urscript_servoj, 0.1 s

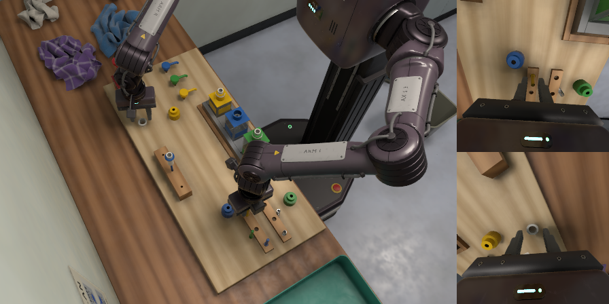R joints 88 15 -124 52 -60 19 65, 615 -181 69, 1 0 -100, 93 -38 0, 42. L joints 97 43 -126 94 -59 3 51, 486 251 81, -1 0 -100, -100 -1 1, 22. Torso joints 796. Base. Camera 770 558 1168, -26 -40 -88, -86 50 3
servoj([1.5402, 0.2558, -2.1622, 0.9014, -1.0532, 0.3264, 1.1326]) # right
rq_move(158) # right
servoj([1.6991, 0.7434, -2.2023, 1.6405, -1.0243, 0.0563, 0.8897]) # left
rq_move(204) # left
set_torso([0.796])
set_base([0.000, 0.000, 0.0000])

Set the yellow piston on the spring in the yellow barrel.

servoj([1.6991, 0.7444, -2.2020, 1.6394, -1.0239, 0.0573, 0.8879]) # left
rq_move(255) # left
set_base([0.000, 0.000, -0.0004])
